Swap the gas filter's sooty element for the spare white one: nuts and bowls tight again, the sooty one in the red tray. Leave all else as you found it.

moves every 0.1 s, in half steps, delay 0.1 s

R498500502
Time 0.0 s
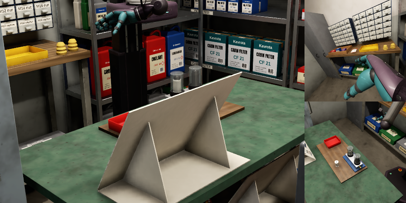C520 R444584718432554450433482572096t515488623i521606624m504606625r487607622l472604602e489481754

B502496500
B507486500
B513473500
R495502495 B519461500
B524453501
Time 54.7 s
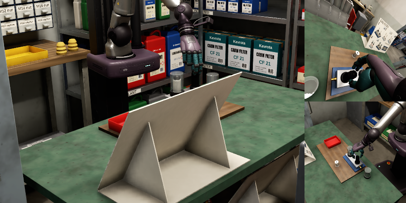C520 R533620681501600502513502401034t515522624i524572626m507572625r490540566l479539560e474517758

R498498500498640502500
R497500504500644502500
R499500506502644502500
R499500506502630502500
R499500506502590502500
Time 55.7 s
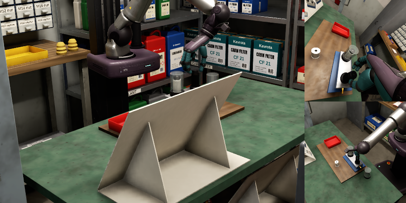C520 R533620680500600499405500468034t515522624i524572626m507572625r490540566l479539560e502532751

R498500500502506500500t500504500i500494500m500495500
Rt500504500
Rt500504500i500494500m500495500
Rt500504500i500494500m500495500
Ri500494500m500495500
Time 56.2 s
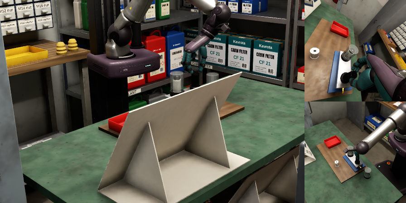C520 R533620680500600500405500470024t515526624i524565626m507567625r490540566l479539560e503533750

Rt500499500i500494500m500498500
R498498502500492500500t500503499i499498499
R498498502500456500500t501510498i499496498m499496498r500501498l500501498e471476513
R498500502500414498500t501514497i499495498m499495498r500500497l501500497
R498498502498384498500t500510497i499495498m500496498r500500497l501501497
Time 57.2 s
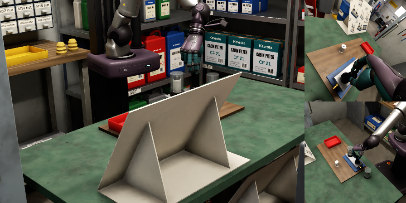C520 R533620680500600501470501405018t516529624i524561625m506563625r490540561l479540555e483520757

R496498501498392500500t499513497i498493498r500501497l500501498
R496498501498410500500
R494498499498424498500
R494498499500432498500m500494498r500501499l500501499
R494498499500434498500
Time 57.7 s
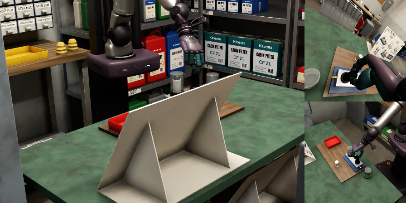C520 R533620681499600501543501410018t516530624i524562625m506564625r490541557l479541552e469516756

R494498499500434498500
R494498497500432498500t498512497r499501499l500500499e441510441
R494498497500432498500
R496498499500422498500
R496498499500404498500
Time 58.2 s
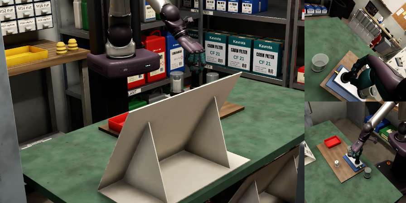C520 R533620681499600500580501440018t516529624i524562626m506564625r490542556l478542551e458518746

R496498497501386496500
R496496497503372496500
R496496497503366496500
R496496497503364496500
R496496497503364496500
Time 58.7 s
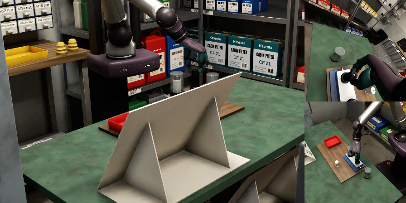C520 R533620681499600500599502515018t515529624i523561625m506563625r490542556l478542551e444530722

R496498497502364498500
R498498498502362498500
R498498498502362500500
R498498498502362500500
R500498498502364502500
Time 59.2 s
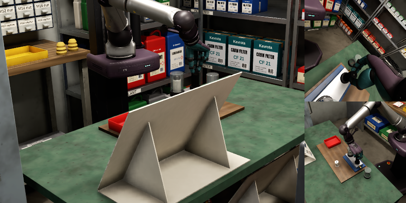C520 R532620681500600499543500590018t515529624i524561625m506563625r490542556l478542551e452549702

R500498500502380502500
R500498500502420502500
hold
hold
hold
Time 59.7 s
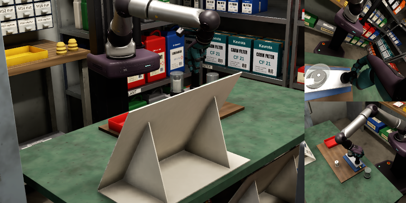C520 R532620680500600500472500596018t515529624i524562626m506564625r490542556l478542551e468557698

R500498502500498500500
hold
hold
R500498502500498500500t498511497i499494498m500495498r500501500
R500498502500496500500t499504499i500497499m500498499
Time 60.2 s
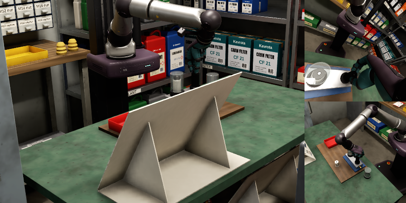C520 R532620680500600500470500595018t515529624i524562626m506564625r490542556l478542551e469557698

Rt500499500i500501500m500501500r500499500
R500498502502500500500t500497500i500503500m500503500r500499500
R500498502502516500500t500495500i499505500m500505500
R500498502500538500500t499493500i500509500m500507500r500499503l500499503
R498498500500576500500t500495500i500507500m500505500r500499504
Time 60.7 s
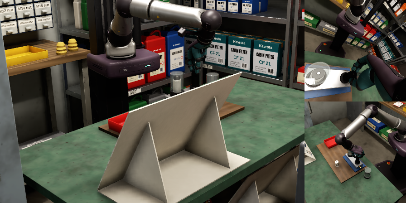C520 R533620681500600500473500596027t515525625i523566626m506568625r490542556l478542551e469558698

R496498499500608500500t500498500i500504500m500502500r500497505l501498506
R496498499500632500500r500499506l501499504
R496498501500642500500l500500503
R498498502500644498500r500501503l500500502
R498498502500646498500r500500502
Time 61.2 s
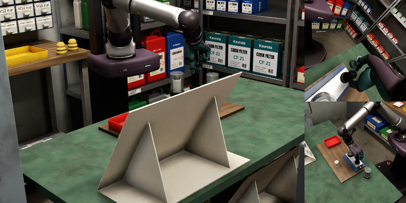C520 R533620680499600499550501586035t515522625i523572626m506571625r490540564l478540557e454549702

R496498501500646498500
R496498499500646498500r500500501l501500501
R496500499500646498500
R496502499498644498500
R496500499498626498500l500499501
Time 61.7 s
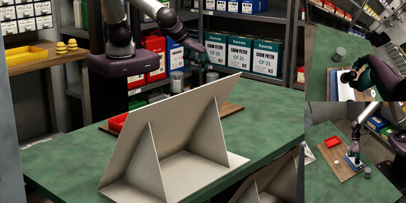C520 R533620681499600501600501501035t515522625i523572626m506571625r490540566l479540559e444529722

R496496501496604497500
R496494499498588498500
R496494499498580500500e566472585
R498494502498576500500
R498494502498572500500e558488563
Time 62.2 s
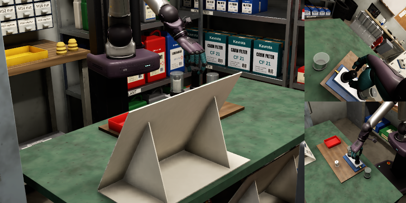C520 R532620680499600501576502435035t515522625i523572626m506571625r490540566l479539560e457518745

R500496502498570500500
R498496500498572500500
R498496500498580500500
R498494500498590502500
R498494498496600501500
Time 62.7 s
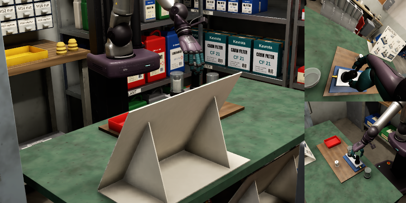C520 R533620681500600502533502405035t515522625i523572626m506571625r490540566l479539560e469516756

R498496498498616502500e577522501
R496496497498630502500
R496498499497640504500
R498500502499644504500
R497500504499646504500
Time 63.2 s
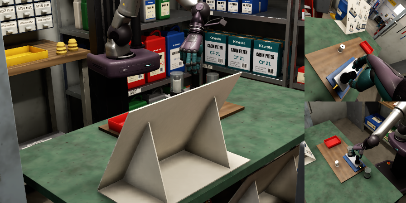C520 R533620680501600500449501414035t515522625i523572626m506571625r490540566l479539560e485521757

R499500506502632502500
R499500506502590502500
hold
hold
hold
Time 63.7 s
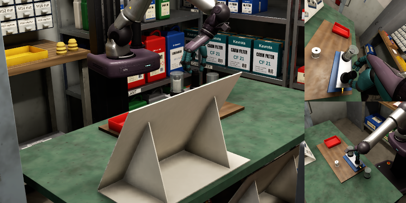C520 R533620680500600500405500468035t515522625i523572626m506571625r490540566l479539560e501531751

hold
R498498500500504500500t500503500i500497500m500498500
R498498500500506500500t500506500i500494500m500495500
Rm500495500
Rt500505500i500494500m500495500
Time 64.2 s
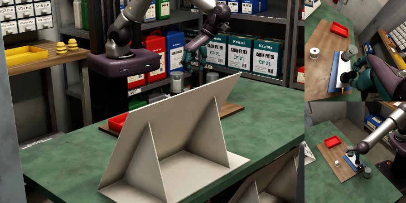C520 R533620681500600500405500470027t515526625i523568626m506568625r490540566l479539560e502532750

Rt500505500i500494500m500495500
Rt500505500i500494500m500495500
Rt500501499i500498499m500499499
R496500501500492498500t500507498i499496499m500498499r500500499l500501499
R496500501500456498500t501512496i499494498m500496498r500500497l501500497
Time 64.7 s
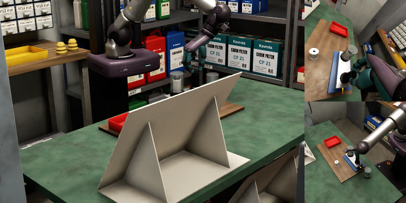C520 R533620680500600500404500471021t515528625i524563626m506564625r490540566l479539560e502532750

R496498501500414498500t501516496i499493498m500494498
R498498502500384500500r500500497l501501497
R498498502500370500500i499493498m500494498r500500497l501501497
R498498502500364500500
R498498502498364500500r500500497l500500498
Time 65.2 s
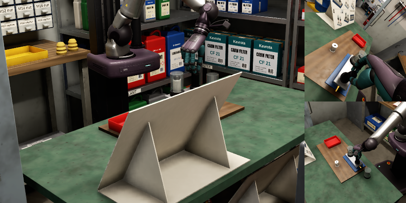C520 R533620680500600501442501418018t516529624i524562626m507563625r490540561l479540555e492524756

R498498502498368500500
R498498502498374498500r500501497l500500498
R496498501498390498500
R496498501498408498500
R496498501498422498500i499492498r500501498l500501499
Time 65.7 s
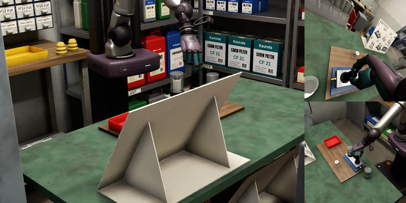C520 R533620681499600501527501404018t516530624i524563626m507563625r490541558l479540553e473517758

R496498499498430498500
R496498499498432498500
R496498499498434500500r499502499l500501499
R498498500500434500500e445510444
R498498500500434498500
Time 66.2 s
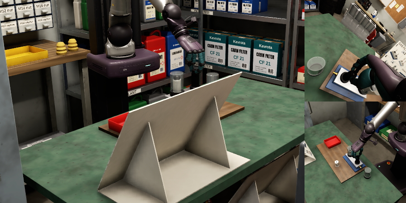C520 R533620681499600500570501429018t516530624i524563626m507564625r490542556l478541551e462516751

R498500500502422498500
R498500500502402498500
R498498500503384496500
R498496500503372496500e436578367
R498496500503366496500
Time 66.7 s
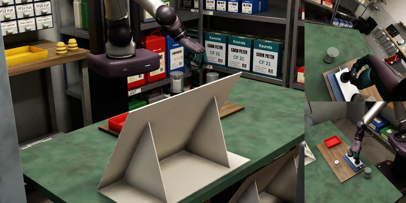C520 R533620681498600500599502487018t515530625i524562626m507564625r490543556l478542551e448523733

R498498500503362496500
R498498502502362498500
R498498502502362498500
R498498502502362500500
R498498502502362500500
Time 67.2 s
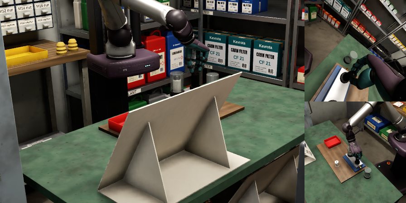C520 R533619680500600499566500575018t515530625i524562626m507563625r490543556l478542551e446541708

R498498502502364502500
R498498502502364502500
R498498502502384502500
R498498502502424502500
hold
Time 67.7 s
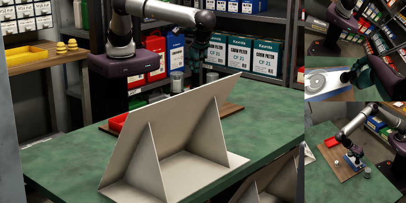C520 R533619680501600500481500598018t515530625i524562626m507563625r490543556l478542551e465555698

R498498502
R498498502500496502500
hold
Rt501512497i498493498m499495498
R498498502500498500500t501505499i499498499m500498499
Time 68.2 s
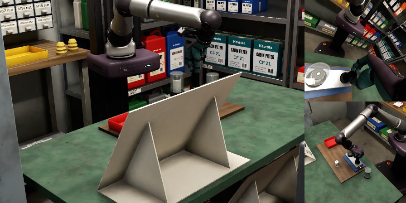C520 R533619680500600500471500596018t515530625i524562626m507563625r490543556l478542551e469557698

R498498502500494500500t500499500i500501500m500501500
Rt500497500i501503500m501503500
R498498502500498500500t500496500i500505500m500505500
R498500500500514500500t500493500i500509500m500508500r500499502l500499501
R498500500500536500500t500495500i500507500m500505500r500498506l501498505
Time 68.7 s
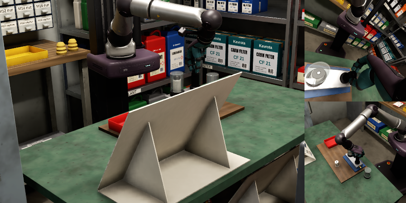C520 R533619681500600500469500595026t515525625i524567626m507567625r490543556l478542551e469557698

R498500500500568500500t500498500i500503500r500499505l500499504
R498498502500600500500r500499503l501498504
R496498501500620500500r500498504l501498503
R498496502500630500500l501499503
R498496502500634498500
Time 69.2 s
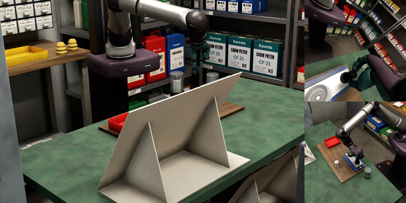C520 R533620680499600500527500596034t515522625i524571626m507571625r490540563l479538557e459552700

R498498502500634498500r500500502
R498498502500634498500r500501501l500500501
R498498502500634498500r500501501l500500501
R498500502500636498500
R496500501498634498500
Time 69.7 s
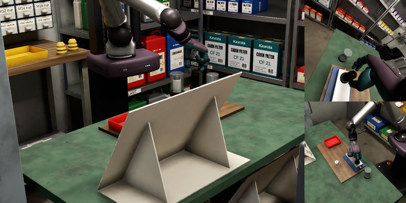C520 R533619681499600501594501534034t515522625i524571626m507571625r490540565l478539559e444535715

R496500499498626500500
R496500499498616500500
R498498500498604500500
R498496502496590497500
R498494502496578497500e561474582
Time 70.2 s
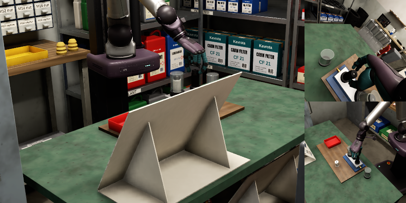C520 R532620680499600501588502452034t515522625i524571626m507571625r490540566l478539559e453520739

R498492502498572498500e553484568
R498494502498568500500e551490558
R500496502498568500500
R500496502498568500500
R500496500498568500500
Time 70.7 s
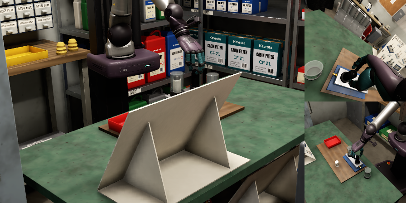C520 R532620681500600501553501415034t515522625i524571626m507571625r490540566l478539559e464516753

R498494500498578502500
R498496498498596502500
R498496500498612502500
R498496500498624502500
R498498500498630502500
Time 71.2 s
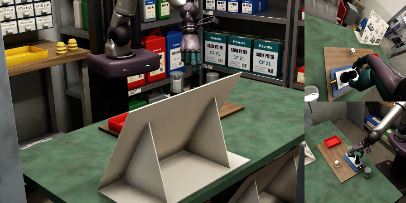C520 R533619680500600501491501400034t515522625i524571626m507571625r490540566l478539559e477518759

R498498502500634502500
R499500504500634502500e598556462
R499500504502634500500
R497502504502618500500
R497502504502580500500
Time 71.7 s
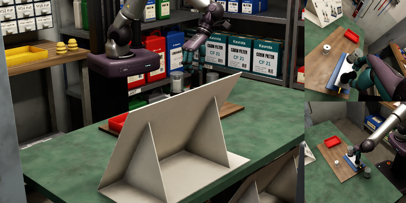C520 R533619680501600499414500449034t515522625i524571626m507571625r490540566l478539559e496527754

hold
hold
hold
hold
hold
hold
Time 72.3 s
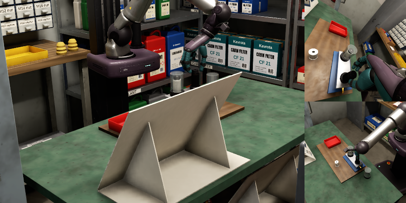C520 R533619681500600500404500473034t515522625i524571626m507571625r490540566l478539559e502532749

R498498502500502500500t500507500i500493500m499495500
R498498502500506500500
Rt500506499i500493499m500495500
Rt500506500i500493500m500495500
R496498499t500501500i500493500m500495500
Ri499499500m500495500
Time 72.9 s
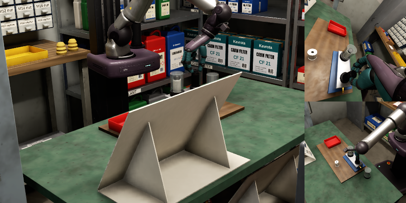C520 R533619681500600500403500475021t515528625i524564626m506565625r490540566l478539559e503533749

Rt500505498i499496498m500499499
R498500500500492500500t501512497i499494498m500498498r500500499l501501499
R498500500500456500500t501517496i499491498m500496498r500500497l501500497
R498498500500414500500t501513497i499492498l501500497
R496498501500382500500r500500497l501500497
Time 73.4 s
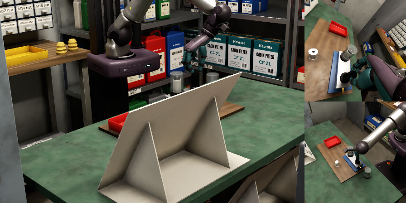C520 R533620680500600500405500469018t515529625i525562626m506563625r490540565l479539558e502532750

R496498501500366500500r500500497l501501498
R498498502500362500500t502514496i498493498l500500498
R498498502500362500500t502516496m500495498r500500497l500500498
R498498502498366498500t502517495i498492498l500500498
R497498504498370498500t502518495i498491497r500501497l500501498
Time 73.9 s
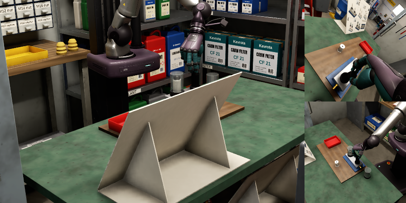C520 R533619680500600501466501406018t515529625i524561626m506563625r490540560l479539554e484520758

R495498503498386498500t502517495l500501498
R496498501498406498500m499494498
R496498501498422498500r500501499l500501499
R496498499498430498500
R496498499498434500500
